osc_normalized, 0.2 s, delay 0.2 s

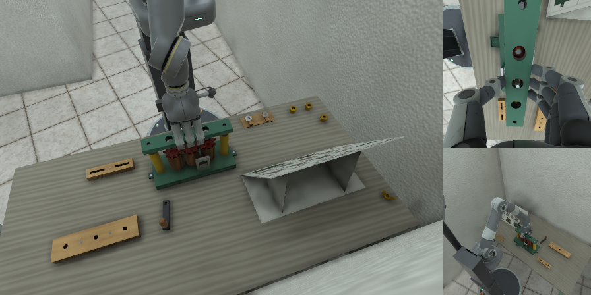R 525 -117 206, 3 0 -100, 99 -16 3, 44, tips 0 -34 175, 30 34 178, 0 34 178, -30 34 178. Base. Camera 976 -217 781, -50 25 -83, 45 89 0

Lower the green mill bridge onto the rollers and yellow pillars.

[0.000, 0.000, 0.000, 0.000, 0.000, 0.000, 0.61, 0.000, 0.000, 0.000, 0.000, 0.000, 0.000, 0.000, 0.000, 0.000, 0.000, 0.000, 0.000, 0.000, 0.000, 0.000]
